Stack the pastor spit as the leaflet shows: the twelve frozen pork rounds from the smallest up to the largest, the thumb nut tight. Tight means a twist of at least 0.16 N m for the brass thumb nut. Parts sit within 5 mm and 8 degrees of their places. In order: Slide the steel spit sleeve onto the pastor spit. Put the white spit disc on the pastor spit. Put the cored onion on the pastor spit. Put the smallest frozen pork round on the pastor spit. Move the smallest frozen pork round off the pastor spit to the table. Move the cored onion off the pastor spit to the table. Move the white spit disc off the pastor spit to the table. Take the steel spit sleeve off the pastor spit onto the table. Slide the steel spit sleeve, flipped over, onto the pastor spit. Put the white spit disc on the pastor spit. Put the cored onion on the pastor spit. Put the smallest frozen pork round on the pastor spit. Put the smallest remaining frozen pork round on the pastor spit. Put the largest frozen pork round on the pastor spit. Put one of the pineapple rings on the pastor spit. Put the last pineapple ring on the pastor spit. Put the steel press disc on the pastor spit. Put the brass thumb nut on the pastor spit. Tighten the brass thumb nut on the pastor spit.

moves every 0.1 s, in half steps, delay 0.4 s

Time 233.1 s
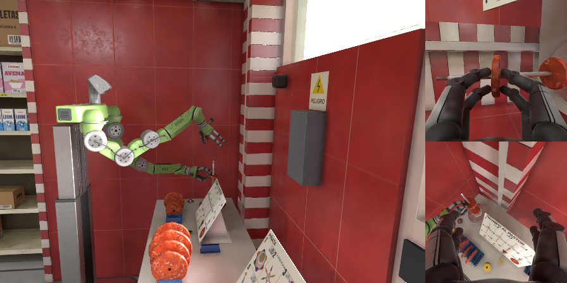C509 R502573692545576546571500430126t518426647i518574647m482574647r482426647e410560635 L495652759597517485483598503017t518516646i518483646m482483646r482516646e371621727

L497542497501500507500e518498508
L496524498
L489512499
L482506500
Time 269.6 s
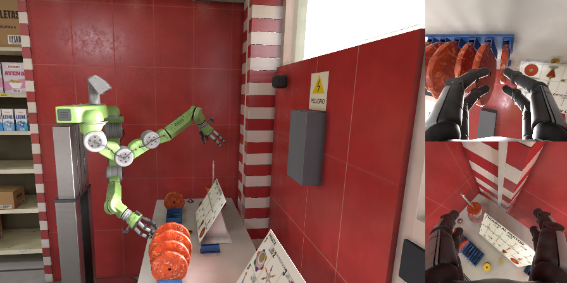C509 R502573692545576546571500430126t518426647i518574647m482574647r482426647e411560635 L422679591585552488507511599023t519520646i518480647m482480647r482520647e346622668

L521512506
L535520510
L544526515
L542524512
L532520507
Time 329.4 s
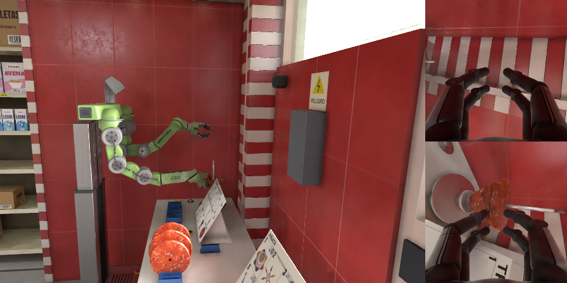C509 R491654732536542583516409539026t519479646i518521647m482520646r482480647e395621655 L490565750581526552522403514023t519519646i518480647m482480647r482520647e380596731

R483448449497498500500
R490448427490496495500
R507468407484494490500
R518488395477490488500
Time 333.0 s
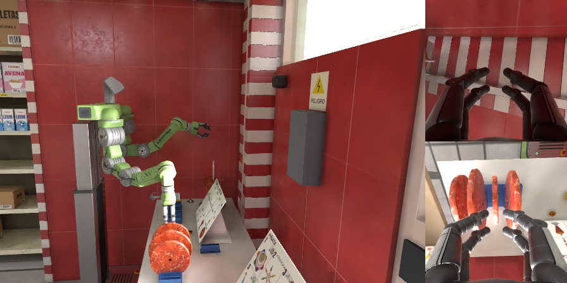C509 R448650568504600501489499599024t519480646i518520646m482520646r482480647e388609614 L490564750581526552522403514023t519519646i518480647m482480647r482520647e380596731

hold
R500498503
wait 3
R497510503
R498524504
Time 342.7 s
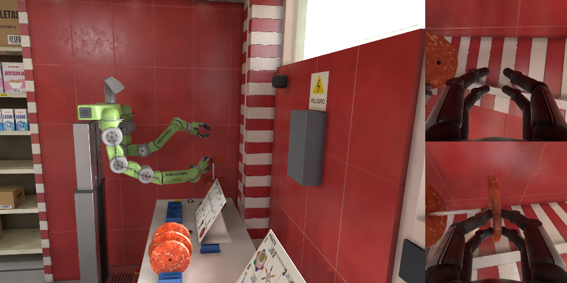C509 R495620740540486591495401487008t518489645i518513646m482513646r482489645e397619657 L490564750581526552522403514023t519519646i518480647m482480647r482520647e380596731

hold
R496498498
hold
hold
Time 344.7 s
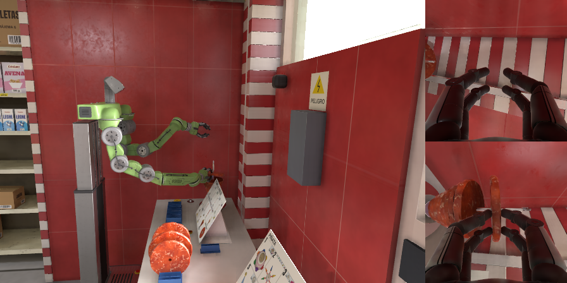C509 R494644740540515591507401513013t518486645i518515647m482515646r482486645e398617658 L489564750581526552522403514023t519519646i518480647m482480647r482520647e380596731

R491504487t500499500i500497499m500497499r500501500
R491508487t500503500i500491498m500492498r500506499
R493508485t500507498i500486495m500487495r500512496
R491510484t500508498m500489496
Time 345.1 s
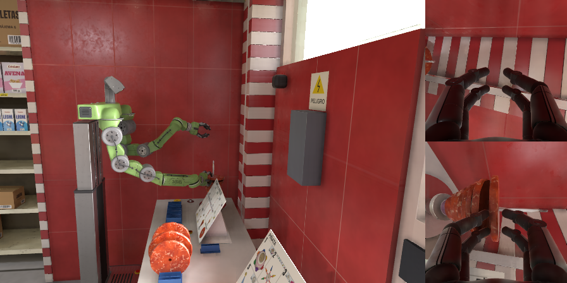C509 R494650740539520590509402518020t518482645i518518646m482518646r482482645e399617658 L490565750581526552522403514023t519519646i518480647m482480647r482520647e380596731

R488504476t500505499i500495499m500495499r500508498
R481496466t500493503i500513505m500513505r500492504
R483486465m500514504r500489504
R487482472
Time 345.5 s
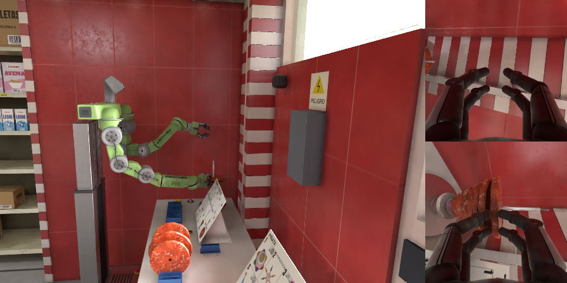C509 R493653737539520590509402518007t518485644i518508643m482509643r482486644e398618657 L490564750581526552522403514023t519519646i518480647m482480647r482520647e380596731

R490486485
Ri500502500
hold
hold
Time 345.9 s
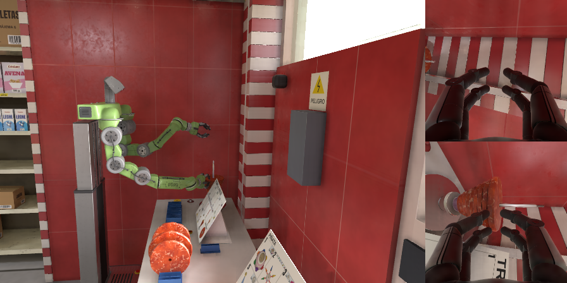C509 R490651730540520590509402518019t518481647i518517646m482517646r482483646e393620654 L490564750581526552522403514023t519519646i518480647m482480647r482520647e380596731

hold
hold
R500498500
hold
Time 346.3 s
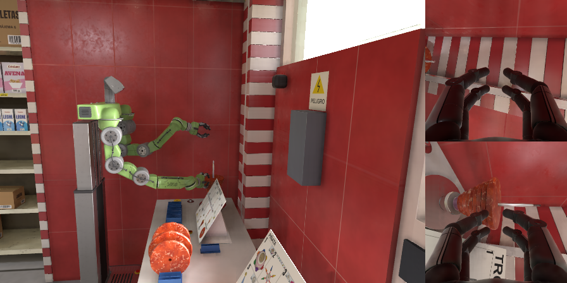C509 R489650729539520590509402518023t518480647i518519647m482520646r482480646e392621653 L490564750581526552522403514023t519519646i518480647m482480647r482520647e380596731

hold
hold
R497494487
R495488470
R495484439
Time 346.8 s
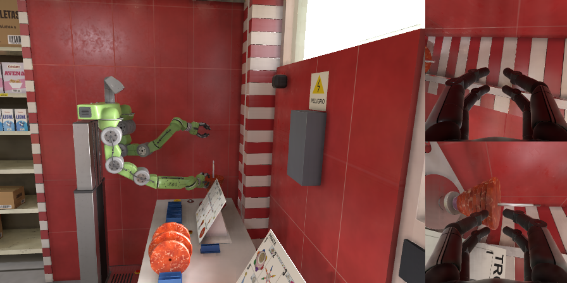C509 R490650729539520590509402518023t518480647i518520647m482520646r482480646e392620653 L490564750581526552522403514023t519519646i518480647m482480647r482520647e380596731

R495482412
R492482396
R491484392
R490486390497500500500
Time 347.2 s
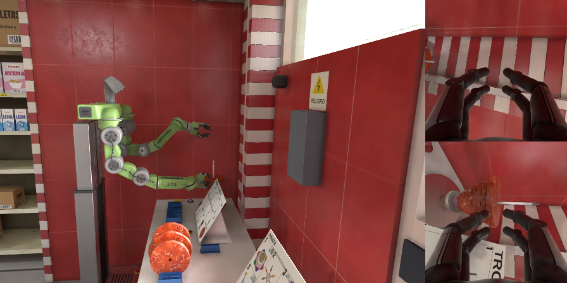C509 R490650726539520590509402518023t518480647i518520647m482520646r482480646e391621651 L490564750581526552522403514023t519519646i518480647m482480647r482520647e380596731

R487486390496498498500
R484486390493498498500
R482488389490498498500
R480488391487498498500
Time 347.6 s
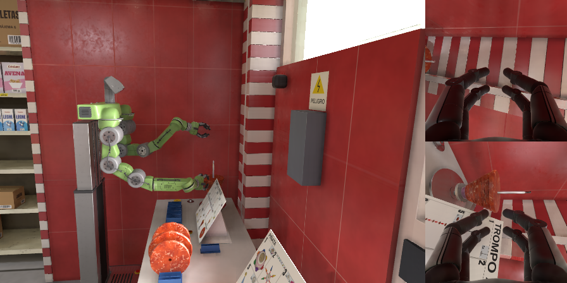C509 R488646706540520590509402518023t518480647i518520647m482520646r482480646e387622644 L490564750581526552522403514023t519519646i518480647m482480647r482520647e380596731

R477488390486498496500
R474488390483496496500
R473490392480496496500
R473490392480496496500
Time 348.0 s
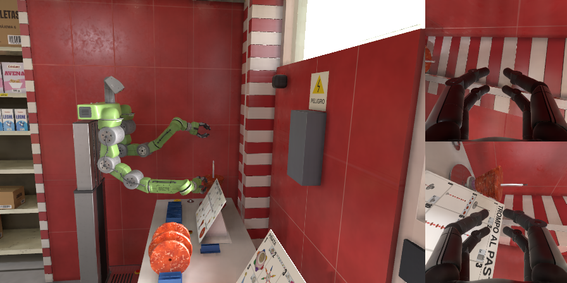C509 R485644682540524589508403523023t518480647i518520647m482520646r482480646e384621638 L490564750581526552522403514023t519519646i518480647m482480647r482520647e380596731

R470492394480496496500
R467492394478496495500
R466492392476496494500
R465492395476496494500
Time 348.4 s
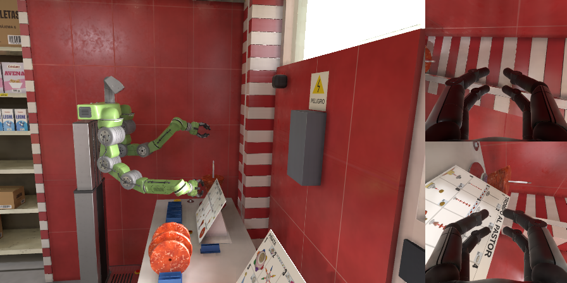C509 R481642658539534586505406535023t518480647i518520647m482520646r482480646e383619631 L490564750581526552522403514023t519519646i518480647m482480647r482520647e380596731

R463494395475496495500
R461492396475496495500
R460494398475496495500
R457496397474496494500
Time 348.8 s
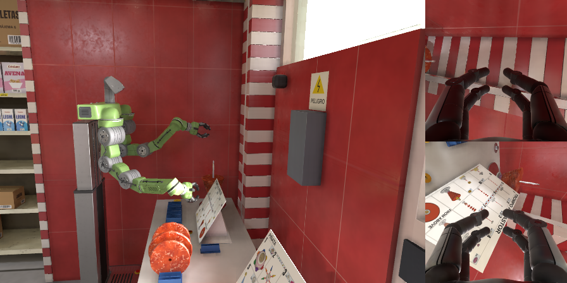C509 R474641635539545581500412548023t518480647i518520647m482520646r482480646e383616624 L490564750581526552522403514023t519519646i518480647m482480647r482520647e380596731

R455496399474496494500
R454496400474496494500
R452498401472496495500
R451500403471496493500
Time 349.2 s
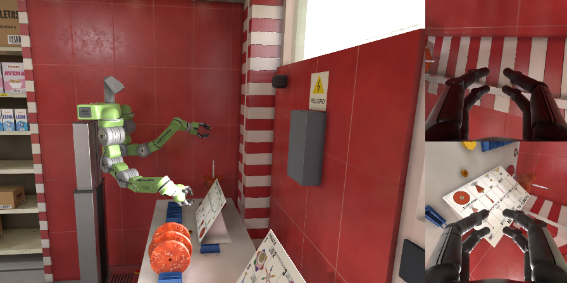C509 R466641612539557573496422563023t518480647i518520647m482520646r482480646e383612617 L490564750581526552522403514023t519519646i518480647m482480647r482520647e380596731

R449502401471496493500
R448504402471496493500
R449506404471496493500
R446510404471496493500
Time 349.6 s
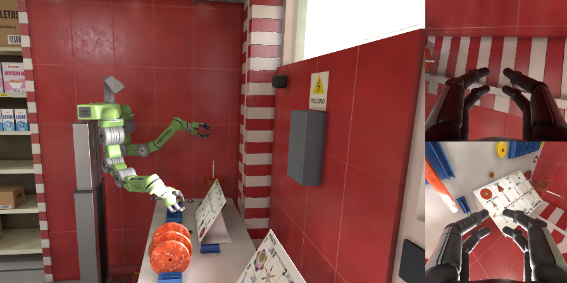C509 R457641590540567562490436576023t518480647i518520647m482520646r482480646e382609610 L490564750581526552522403514023t519519646i518480647m482480647r482520647e380596731

R445512405471498493500
R447518408469498495500e482500473 Le502502499
R453526414471496493500
R464534428475498495500
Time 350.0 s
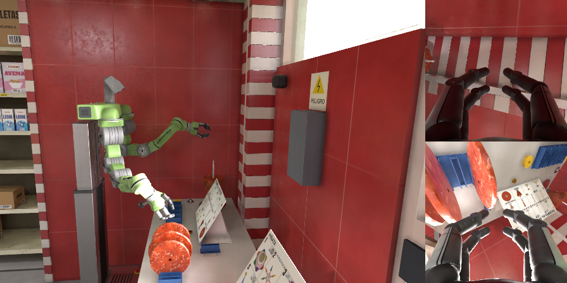C509 R447642571542576550486451586024t518480647i518520647m482520646r482480646e379608603 L490564750581526552522403514023t519519646i518480647m482480647r482520647e380596731

R479540447480500496500
R494532471487500498500
R502522490493500498500
R503510500
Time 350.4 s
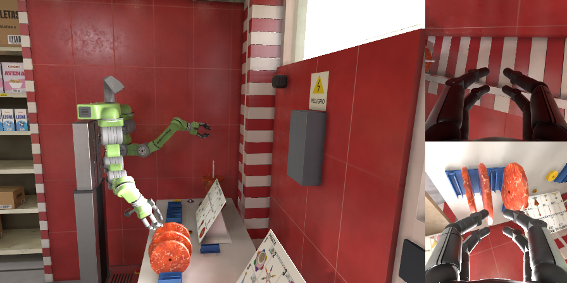C509 R437646550545582535481470594024t518480647i518520647m482520646r482480646e375609596 L490564750581526552522403514023t519519646i518480647m482480647r482520647e380596731

R500502503497500500500
hold
hold
hold
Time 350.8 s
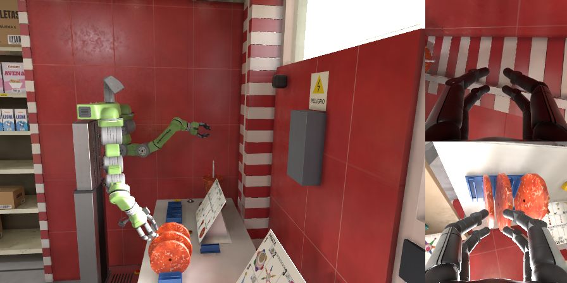C509 R434654540546585526479481596024t518480647i518520647m482520646r482480646e374612594 L490564750581526552522403514023t519519646i518480647m482480647r482520647e380596731

hold
hold
R498498504
hold
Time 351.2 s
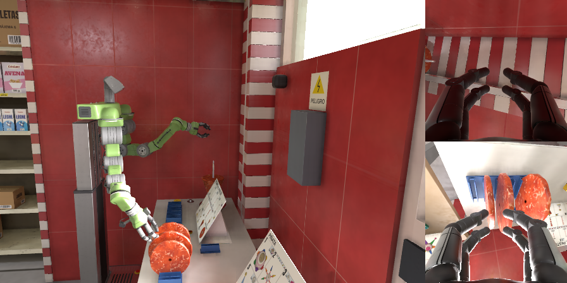C509 R434655540546585525479483596024t518480647i518520647m482520646r482480646e374613595 L490564750581526552522403514023t519519646i518480647m482480647r482520647e380596731

hold
R498496501
hold
R501502502
R507514502
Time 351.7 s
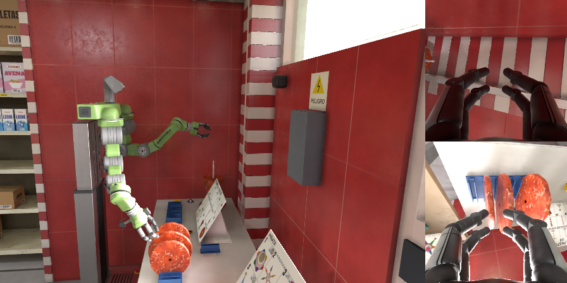C509 R434655541546585525479483596024t518480647i518520647m482520646r482480646e374613595 L490564750581526552522403514023t519519646i518480647m482480647r482520647e380596731

R515528503
R527540503502500499500
R528542502
R523536502500500500500
R515528503
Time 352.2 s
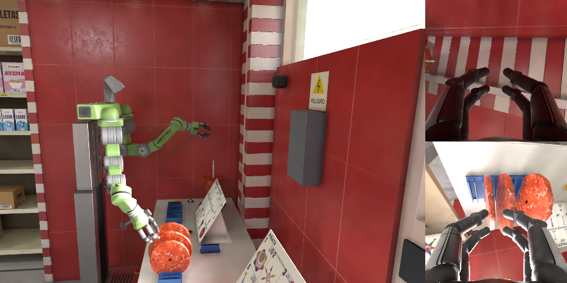C509 R435657541546585525479482596024t518480647i518520647m482520646r482480646e375613595 L490564750581526552522403514023t519519646i518480647m482480647r482520647e380596731

R512522505
R510516505t500502499i500498499r500501500
R505510503t500506498i500492497m500493498r500507498
R503504500t500502500i500498500m500499500r500502500
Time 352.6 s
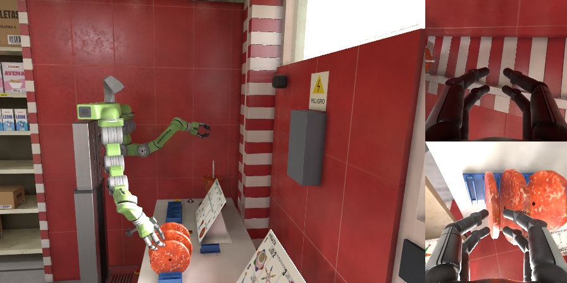C509 R441666540546585527479481596024t518480647i518520647m482520646r482480646e378614593 L490564750581526552522403514023t519519646i518480647m482480647r482520647e380596731

Rt500503499i500496499m500496499r500504499
Rt500498501i500502501m500501501r500498501
R497498503i500502501m500501501
hold
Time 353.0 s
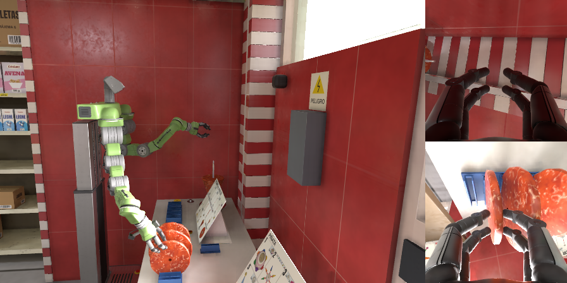C509 R443669541546585526479482596016t518484646i518516645m482517645r482484646e379615593 L490564750581526552522403514023t519519646i518480647m482480647r482520647e380596731

Rt500504500i500496500m500496500r500504500
R500500503t500505500i500495500m500496500r500504500
R501502502t500505500m500496500r500504500
Rt500499500i500501500m500501500r500501500
Rt500512495i500482492m500482492r500517493
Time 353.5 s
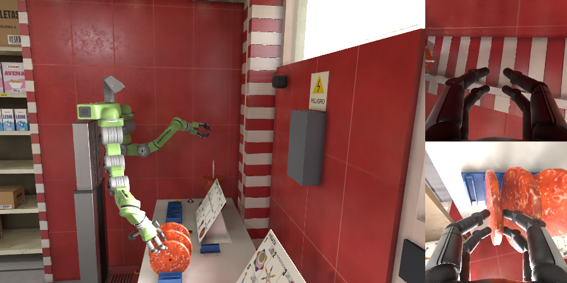C509 R443670541546585526479482596019t518482647i518517646m482518646r482483646e379615593 L490564750581526552522403514023t519519646i518480647m482480647r482520647e380596731

Rt500524487i500465479m500466480r500533481
Rt500532480i500456468m500456469r500542469
Rr500541471
R494490502t500530481i500457469
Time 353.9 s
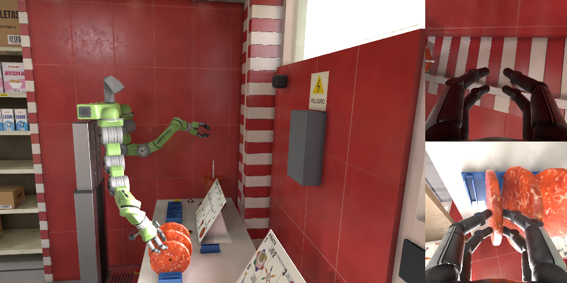C509 R444670541546585526479482596013t518486647i518515647m482516647r482486646e379615593 L490564750581526552522403514023t519519646i518480647m482480647r482520647e380596731

R489480502
R479460500t500529482
R467436499
R463414497
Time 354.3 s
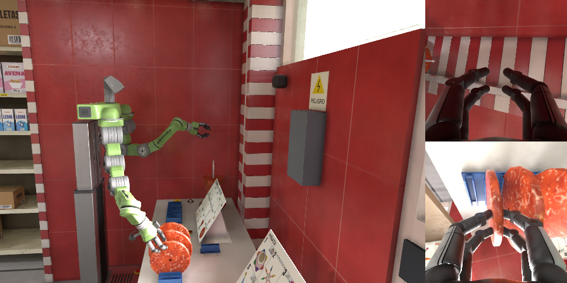C509 R444670541546585526479482596008t518489645i518513646m482513645r482489645e379615593 L490564750581526552522403514023t519519646i518480647m482480647r482520647e380596731

R468400496
R475392495
R478388493
R482384492502498499500
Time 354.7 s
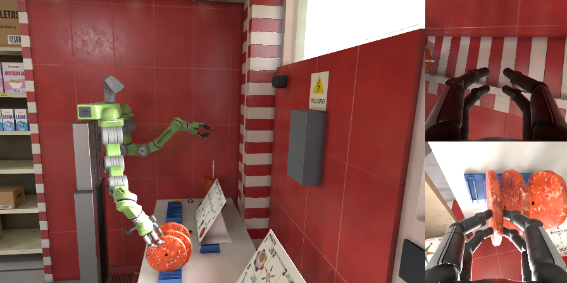C509 R440663540546585526480482596008t518489645i518513646m482513645r482489645e377615594 L490564750581526552522403514023t519519646i518480647m482480647r482520647e380596731

R489384493
R512394508505496493500
R544410530508496488500
R570430548511496485500
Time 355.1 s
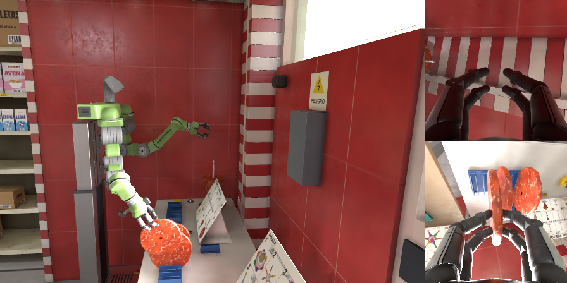C509 R434642539546585525480482596008t519489645i518513645m482513645r482488645e375607593 L490564750581526552522403514023t519519646i518480647m482480647r482520647e380596731

R581444557513494484500
R582454564515494484500
R578460570515494484500
R575464572515494484500
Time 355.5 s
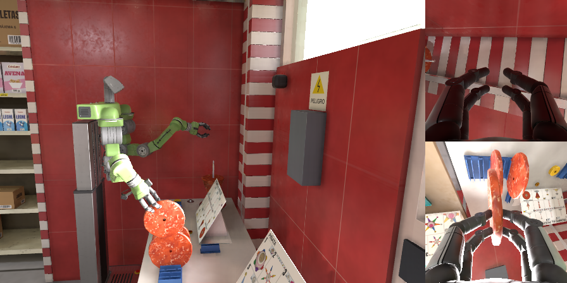C509 R440619542550582529477480595008t519489645i518513645m482512645r482488645e377594590 L489564750581526552522403514023t519519646i518480647m482480647r482520647e380596731

R572466575515496484500
R569468580517496486500
R567470585518494487500
R564472587520494486500
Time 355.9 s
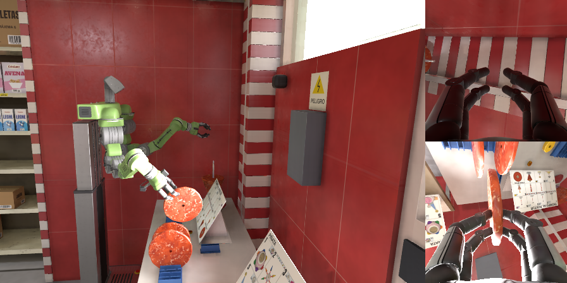C509 R458611556556573539470473592008t519489645i518513645m482513645r482488645e383591593 L490564750581526552522403514023t519519646i518480647m482480647r482520647e380596731

R563472588520496486500
R558474592521496487500
R554474593522494489500
R549476595523494490500
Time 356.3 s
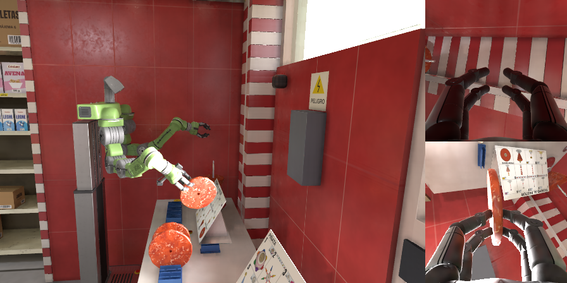C509 R472605571560564548465466587008t519489645i518513645m482513645r482488645e389592598 L490564750581526552522403514023t519519646i518480647m482480647r482520647e380596731

R548476599523494490500
R543478603525494492500
R539478604526494493500
R535480605525494495500
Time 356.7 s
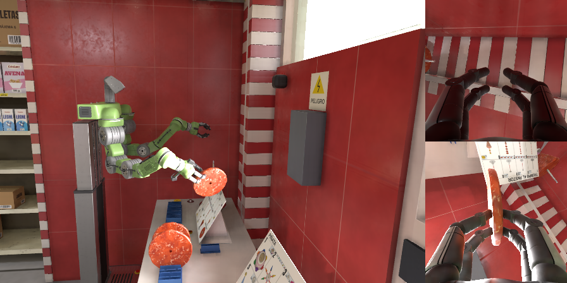C509 R487600593562550561459455579008t519489645i518513645m482513645r482488645e394595604 L490564750581526552522403514023t519519646i518480647m482480647r482520647e380596731

R530482606526494496500
R527484608527494498500
R523484610527494498500
R518486611528494499500
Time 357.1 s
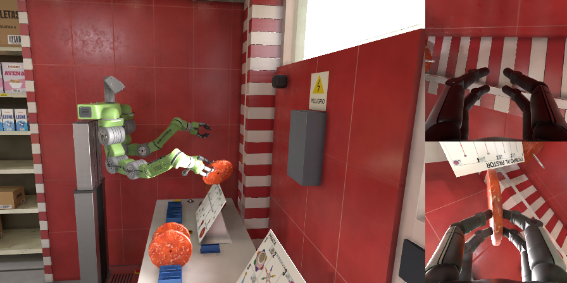C509 R497596615561536571453444569008t519489645i518513645m482513645r482488645e398598611 L490564750581526552522403514023t519519646i518480647m482480647r482520647e380596731

R514488612530494501500
R510490613528494502500
R505494614530492504500
R501496612531492505500
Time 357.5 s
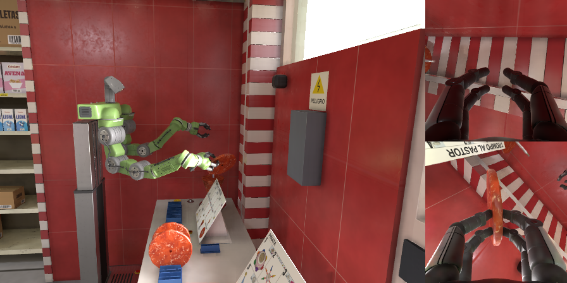C509 R503593638557523579451433555008t519489645i518513645m482513645r482488645e400601619 L490564750581526552522403514023t519519646i518480647m482480647r482520647e380596731

R499500612531492508500
R494502613529492509500
R490506614528492511500
R487510614529492512500
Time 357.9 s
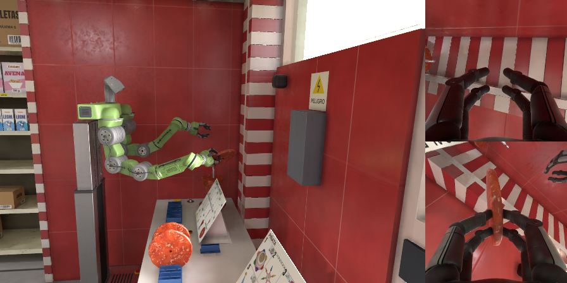C509 R506591662552508585451421537008t519489645i518513645m482513645r482488645e401605628 L490564750581526552522403514023t519519646i518480647m482480647r482520647e380596731

R483514612529490515500
R480520609529490515500
R476526607527490516500
R475530606526490518500
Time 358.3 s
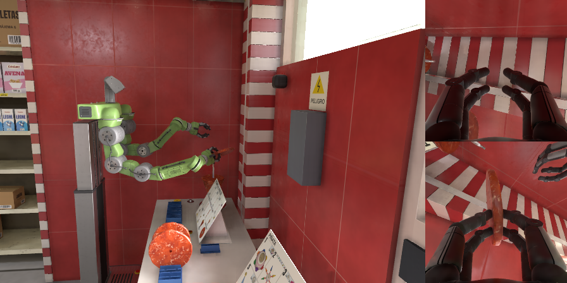C509 R506592687547495588457412518008t519489645i518513645m482513645r482488645e400609637 L490564750581526552522403514023t519519646i518480647m482480647r482520647e380596731

R474534604524492519500
R472540600523492520500
R473546597520492520500
R476548586516492515500
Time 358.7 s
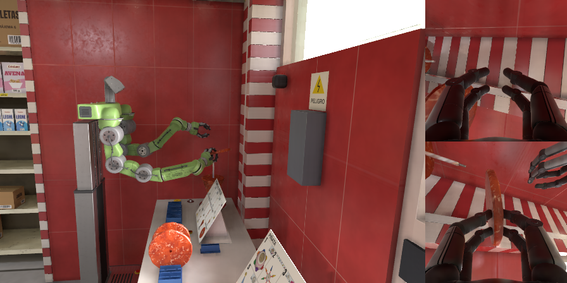C509 R502597710542483589468405497008t519489645i518513645m482513645r482488645e399613645 L490564750581526552522403514023t519519646i518480647m482480647r482520647e380596731

R482546568513494512500
R489538549509496508500
R495524528
R498510513503500500500
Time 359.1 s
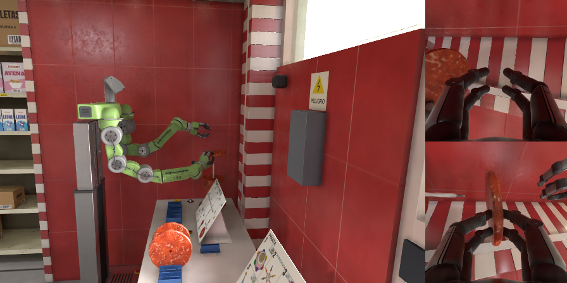C509 R497606732540477589483403482008t519489645i518513645m482513645r482488645e397617654 L490564750581526552522403514023t519519646i518480647m482480647r482520647e380596731

R497502503
hold
hold
hold
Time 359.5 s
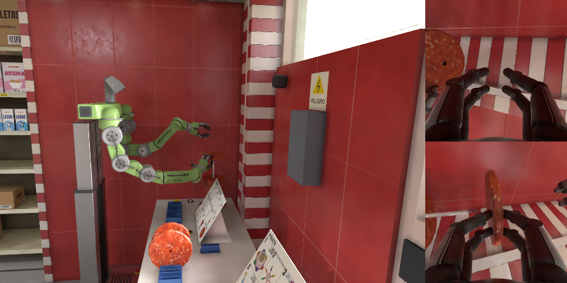C509 R496614741539475589489403477008t519489645i518513645m482513645r482488645e399618659 L490565750581526552522403514023t519519646i518480647m482480647r482520647e380596731

hold
R496496498503500497500
hold
R495494497
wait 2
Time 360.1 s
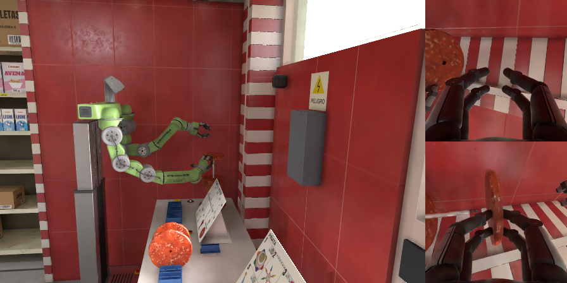C509 R495614741539475589489403477008t519489645i518513645m482513645r482488645e399618659 L490564750581526552522403514023t519519646i518480647m482480647r482520647e380596731

R497496500
hold
R497500500500500500500
R499506498498500501500
